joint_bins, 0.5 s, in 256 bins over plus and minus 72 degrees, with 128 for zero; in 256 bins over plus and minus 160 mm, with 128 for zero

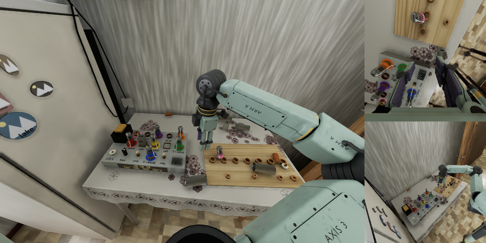R joints 53 105 -67 120 -65 101 130, 593 72 190, 0 1 -100, -84 -54 0, 48. Torso joints 574. Base. Head 20 38. Camera 237 29 566, 74 27 -62, 34 -94 0

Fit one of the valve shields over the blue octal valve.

155 127 123 121 122 127 107 102 128 128 128 128 128 128
